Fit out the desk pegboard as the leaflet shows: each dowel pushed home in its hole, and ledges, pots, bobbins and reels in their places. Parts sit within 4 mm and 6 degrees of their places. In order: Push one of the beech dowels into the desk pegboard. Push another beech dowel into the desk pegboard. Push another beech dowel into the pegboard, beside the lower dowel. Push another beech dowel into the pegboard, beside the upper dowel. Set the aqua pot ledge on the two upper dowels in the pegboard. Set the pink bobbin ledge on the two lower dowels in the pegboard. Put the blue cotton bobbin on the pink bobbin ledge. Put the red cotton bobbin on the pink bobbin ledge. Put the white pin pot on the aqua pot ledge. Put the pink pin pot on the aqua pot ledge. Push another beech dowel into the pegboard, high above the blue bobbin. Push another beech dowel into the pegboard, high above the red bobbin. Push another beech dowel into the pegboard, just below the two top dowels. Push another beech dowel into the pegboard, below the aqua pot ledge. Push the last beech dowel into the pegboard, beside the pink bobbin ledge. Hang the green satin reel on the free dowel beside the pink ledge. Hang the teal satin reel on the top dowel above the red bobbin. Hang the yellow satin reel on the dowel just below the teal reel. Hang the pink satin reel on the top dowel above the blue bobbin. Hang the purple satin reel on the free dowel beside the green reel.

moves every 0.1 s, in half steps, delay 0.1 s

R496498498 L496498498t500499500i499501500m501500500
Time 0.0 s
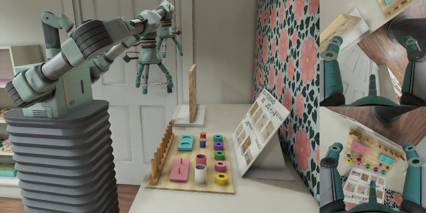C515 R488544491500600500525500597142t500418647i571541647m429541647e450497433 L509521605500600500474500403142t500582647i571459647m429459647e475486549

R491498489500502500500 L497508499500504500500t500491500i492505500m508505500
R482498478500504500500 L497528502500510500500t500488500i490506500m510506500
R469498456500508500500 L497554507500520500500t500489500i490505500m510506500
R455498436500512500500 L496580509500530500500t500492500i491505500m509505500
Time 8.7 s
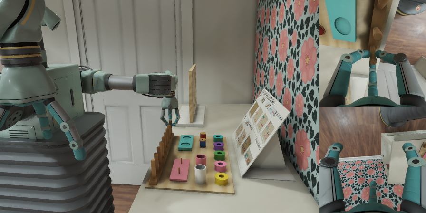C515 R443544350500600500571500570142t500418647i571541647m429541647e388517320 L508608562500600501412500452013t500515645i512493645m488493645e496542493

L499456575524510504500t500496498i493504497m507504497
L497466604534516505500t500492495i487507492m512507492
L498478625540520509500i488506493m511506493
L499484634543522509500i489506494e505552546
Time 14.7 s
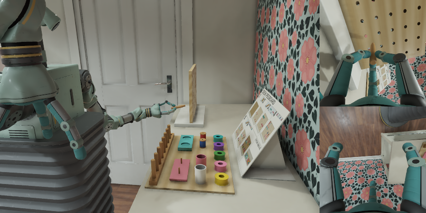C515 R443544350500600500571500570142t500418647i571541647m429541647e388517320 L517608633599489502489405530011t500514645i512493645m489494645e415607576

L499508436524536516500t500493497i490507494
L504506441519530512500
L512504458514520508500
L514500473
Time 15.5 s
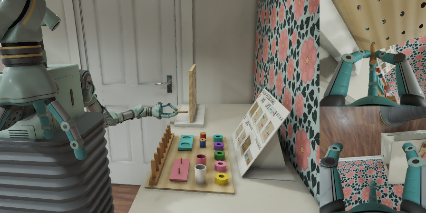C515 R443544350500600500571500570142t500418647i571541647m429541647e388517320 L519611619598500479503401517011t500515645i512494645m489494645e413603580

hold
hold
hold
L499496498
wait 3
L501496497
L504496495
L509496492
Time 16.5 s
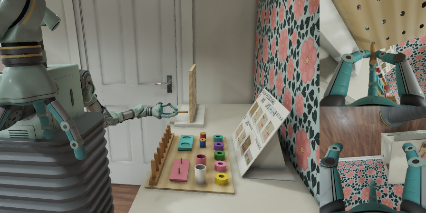C515 R443544350500600500571500570142t500418647i571541647m429541647e388517320 L519611619598500479504401517011t500515645i512494645m489494645e414603581

L512496493
L513496494
L511496496
L512496497
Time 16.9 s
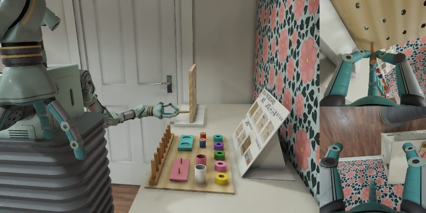C515 R443544350500600500571500570142t500418647i571541647m429541647e388517320 L521610618598500479504401517011t500515645i512494645m489494645e415603580

L515496498500502500500
L518496499500504500500
L519496500500506500500
L519496500501506502500i489506493m509505495
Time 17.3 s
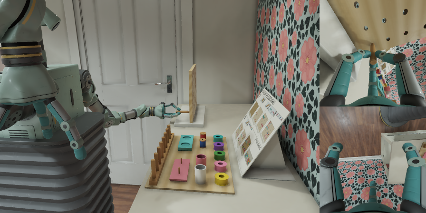C515 R443544350500600500571500570142t500418647i571541647m429541647e388517320 L524610618598500478504401517011t500515645i512494645m489494645e417602581

L514494501501506502500
L510496501
hold
hold
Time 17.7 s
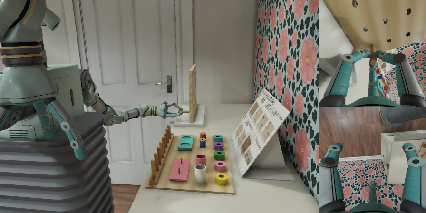C515 R443544350500600500571500570142t500418647i571541647m429541647e388517320 L526610618597501475505401516010t500515645i512494644m489494645e421600582

hold
hold
Lt500496498i495503497m505502498
L499496498t500501500i499500500m501500500
Lt500502500i501499500m499499500
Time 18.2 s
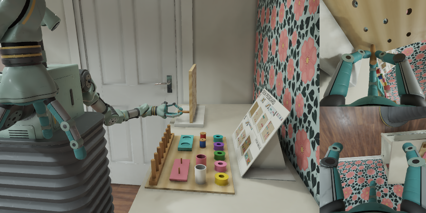C515 R443544350500600500571500570142t500418647i571541647m429541647e388517320 L526610618597501475506401516011t500515645i512494645m489494645e422600582

Lt500503500i502499500m497499500
Lt500503500i503498500m497498500
Lt500508500i508496500m491495500
Lt500516501i515491501m484491501
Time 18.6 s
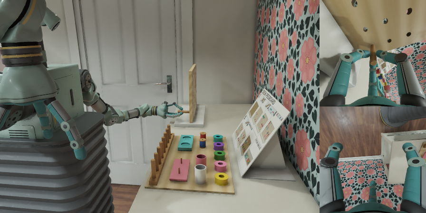C515 R443544350500600500571500570142t500418647i571541647m429541647e388517320 L527610618597501475506401516016t500517645i514492645m487493645e422600582

Lt500516501i515491501m484491501
Lt500511501i511493501m488493501
hold
Lt500502500
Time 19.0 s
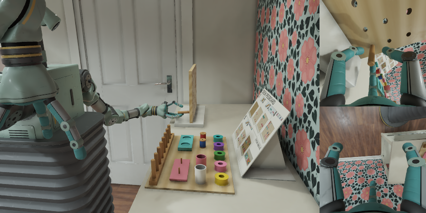C515 R443544350500600500571500570142t500418647i571541647m429541647e388517320 L527610618597501475505401516052t500535646i529483646m471483646e422600582

hold
L494498501i501499500
L483496503
L467496508
L451496511502500499500
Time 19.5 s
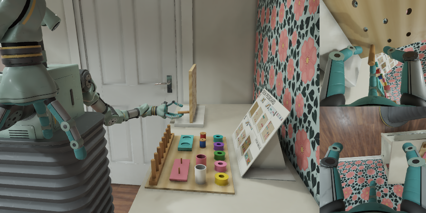C515 R443544350500600500571500570142t500418647i571541647m429541647e388517320 L526610618597501475506401516057t500537646i531481646m468482646e421600582

L441496510508502498500
L438494509519502496500
L444494504529504494500
L453492500537506492500
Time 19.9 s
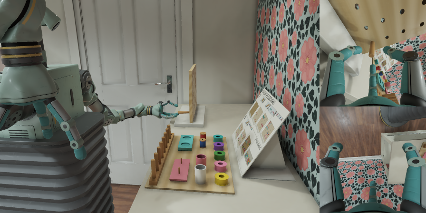C515 R443544350500600500571500570142t500418647i571541647m429541647e388517320 L518610620597502474505401512057t500537646i532481646m468482646e415601583

L464492494543510493500
L472490489545516494500
L478490483546520498500
L483488480543524502500
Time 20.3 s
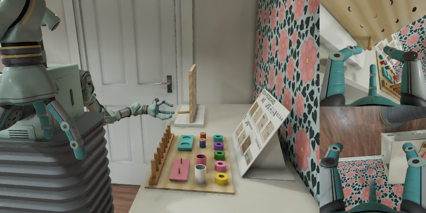C515 R443544350500600500571500570142t500418647i571541647m429541647e388517320 L512609620596503472501400493057t500537646i532481646m468482646e410601583

L486486476542526503500
L490484471540528501500
L494484466540530501500
L499482459539532500500
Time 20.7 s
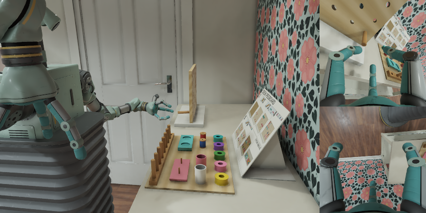C515 R443544350500600500571500570142t500418647i571541647m429541647e388517320 L509608615591513460498406466057t500537646i532481646m468482646e409597586

L503480454539534500500
L506480448538534498500
L508478444537534496500
L511478437535536495500
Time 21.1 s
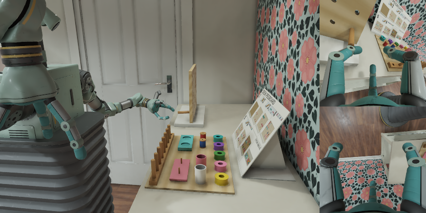C515 R443544350500600500571500570142t500418647i571541647m429541647e388517320 L509606608582523448490416447057t500537646i532481646m468482646e411593589

L515476432535536495500
L518474426534538494500
L520474418534538494500e529488506
L522472412533538492500
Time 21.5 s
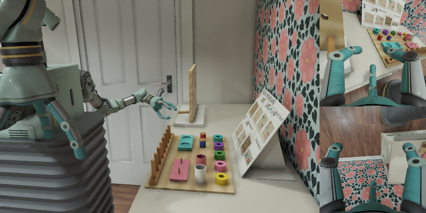C515 R443544350500600500571500570142t500418647i571541647m429541647e388517320 L511603597571532438476428435057t500537646i532481646m468482646e413590591

L522470405532538490500
L524468397532538490500
L519472411525532492500
L512482442516522495500
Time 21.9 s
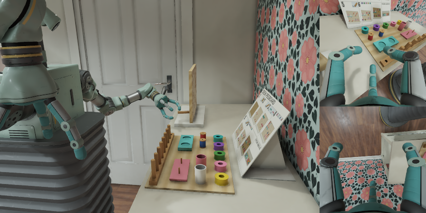C515 R443544350500600500571500570142t500418647i571541647m429541647e388517320 L515599582559541431458442430057t500537646i532481646m468482646e418588592

hold
hold
hold
hold
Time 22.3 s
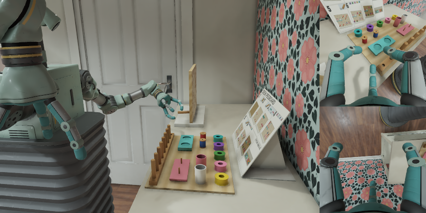C515 R443544350500600500571500570142t500418647i571541647m429541647e388517320 L516597574553545428450448431057t500537646i532481646m468482646e421587593

L506488459509512495500
L513478417518524491500e532498495
L519468381528534488500e545494494
L518466368529536487500e552490494
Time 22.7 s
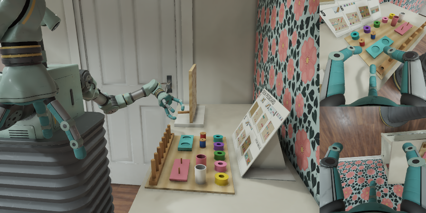C515 R443543350500600500571500570142t500418647i571541647m429541647e388517320 L517595567549548427443453432057t500537646i532481646m468482646e422586592

L512466362531536486500e555484495
L506468359531536486500e559482493
L499468358531536486500e565478491
L493470357534534487500e572478487
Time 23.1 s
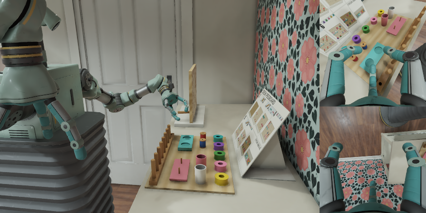C515 R443544350500600500571500570142t500418647i571541647m429541647e388517320 L519591545538557427427470438057t500537646i532481646m468482646e431584591

L487472358535532488500e579474483
L481474360535532488500e586474476
L474476364536532490500e593474468
L467480368538532489500e599472459
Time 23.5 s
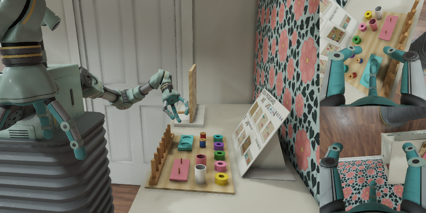C515 R443544350500600500571500570142t500418647i571541647m429541647e388517320 L518587524530568433416485447057t500537646i532481646m468482646e443580589

L462484376539530491500e605468449
L459486382540530492500e608466439
L456490389540530497500e611462428
L455492394538530498500e610456420
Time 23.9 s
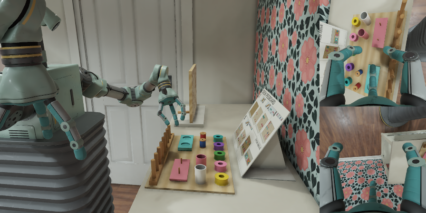C515 R443544350500600500571500570142t500418647i571541647m429541647e388517320 L511585501522581446407501463057t500537646i532481646m468482646e459575582

L456496400539530500500e606450413
L455500406539530500500e600446407
L456502412539532502500e593444399
L456506419540532504500e586442395
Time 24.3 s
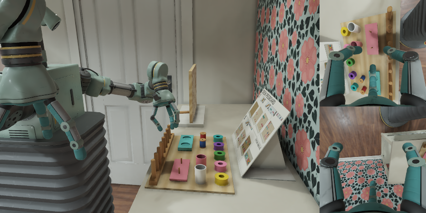C515 R443544350500600500571500570142t500418647i571541647m429541647e388517320 L504586485515592463402508480057t500537646i532481646m468482646e476567568

L459508424539532507500e577444391
L459512429539532507500
L462514434537532508500
L465518437536534509500
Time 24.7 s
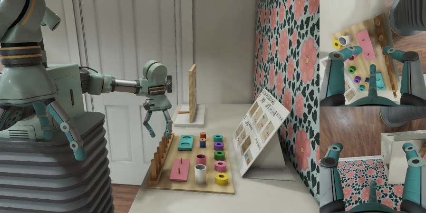C515 R443544350500600500571500570142t500418647i571541647m429541647e388517320 L497588473507598482400507500057t500537646i532481646m468482646e489558551

L467524441530536507500
L467530441523538507500e524498404
L469540444515542505500e512526416
L472546447507544503500e503542428
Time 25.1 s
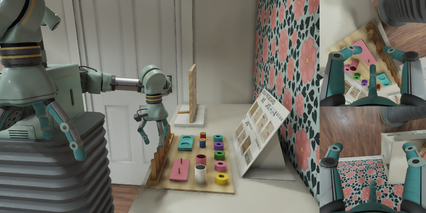C515 R443544350500600500571500570142t500418647i571541647m429541647e388517320 L491592463501600498402501521057t500537646i532481646m468482646e496552534

L479546457503540501500e500540449
L484540465500534500500
L490524480
hold
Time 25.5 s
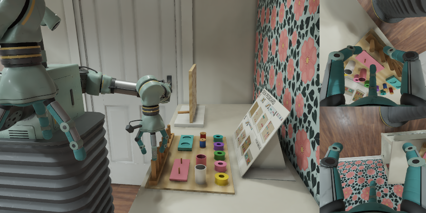C515 R443544350500600500571500570142t500418647i571541647m429541647e388517320 L488600456500600501409499542057t500537646i532481646m468482646e496558524

L497502499499504498500
hold
hold
hold
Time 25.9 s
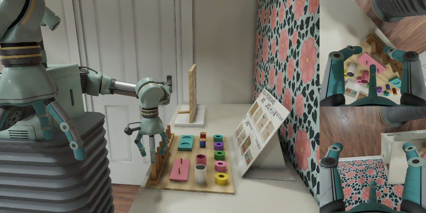C515 R443544350500600500571500570142t500418647i571541647m429541647e388517320 L488601455500600500411500545057t500537646i532481646m468482646e496559522

hold
hold
L499498505
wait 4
L497514502t500492500i494504500m507504500
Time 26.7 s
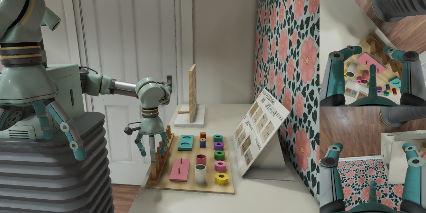C515 R443544350500600500571500570142t500418647i571541647m429541647e388517320 L488601455500600500411500545057t500537646i532481646m468482646e496559523

L498530504t500488500i491506500m510505500
L496544505t500488500i491506500m510506500
L498548504t500488500i491506500m510506500
L498538504t500488500i491505500m510506500e486546499
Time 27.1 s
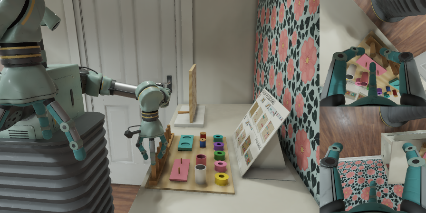C515 R443544350500600500571500570142t500418647i571541647m429541647e388517320 L488605456500600500411500545038t500526646i524486646m476486646e495563523

L497526502t500495500i490505500m509505500
L498512501t500495500i496502500m505502500
L498502501i496502500m503502500
L499486503t500497499i498501499m503502499
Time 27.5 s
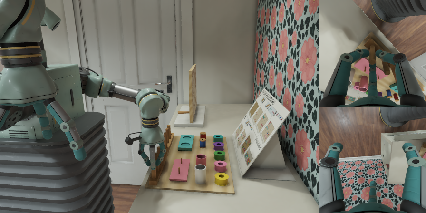C515 R443544350500600500571500570142t500418647i571541647m429541647e388517320 L487610456500600500411500545017t500516647i515491646m486492647e493569523

L499470503t500494497i493504496m508505496
L502448508495498499500t500491496i488507494m512507493
L508430516490498495500t500491496m512507493
L517414532480496491500i488507494m512507493e504460554
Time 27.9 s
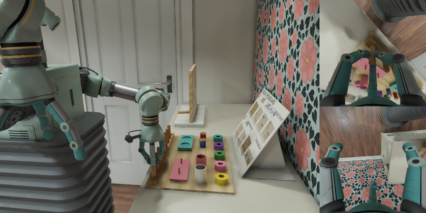C515 R443544350500600500571500570142t500418647i571541647m429541647e388517320 L488607456500600500411500545011t500513646i513493645m488494646e494565524

L527406549473496486500i489506494m512506494e494474579
L539408565466494483500t500493496i490506494m511505494e481492596
L549412578464494479500t500493497i491505495m510505495e469506612
L559420586463496478500t500494497e458522612
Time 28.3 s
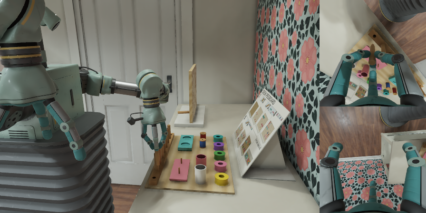C515 R443544350500600500571500570142t500418647i571541647m429541647e388517320 L492593461507599486410512542010t500513646i513493646m489494646e494560535

L566428594463496478500e448534611
L569438599466498478500i491505496e440544602
L571446602469498479500e436550592
L571454607470498478500e434554577
